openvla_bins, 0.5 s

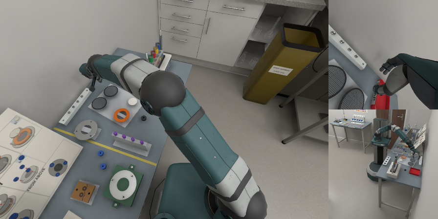R -352 -159 765, -1 21 98, -88 -46 9, 44, tips 15 17 124, 24 76 126, 7 76 126. Base. Camera 1462, 0 -53 -85

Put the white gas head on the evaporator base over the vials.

66 191 122 125 109 117 118 128 128 128 128 128 128 128 128 128 128 128 128
